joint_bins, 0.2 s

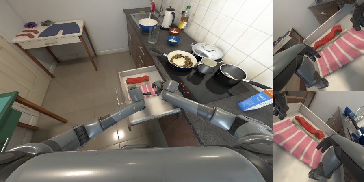R joints 22 52 -53 103 19 -47 51, 566 -184 851, 3 1 -100, 97 23 3, 70, tips 17 3 124, 27 89 124, 6 90 124, -16 90 121. L joints 22 14 -57 92 -12 -81 78, 527 -1 854, 4 1 -100, -97 -23 -4, 70, tips 17 -3 124, 27 -89 124, 6 -90 125, -16 -90 121. Torso joints 746. Base. Head -2 55. Camera 122 -3 1490, 57 -2 -82, -3 -100 0

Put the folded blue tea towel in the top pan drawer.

134 133 137 147 136 102 135 195 128 127 128 128 129 128 128 129 128 128 129 128 133 133 138 150 140 116 106 201 128 130 128 128 126 128 128 126 128 128 126 128 128 128 128 128 128 128
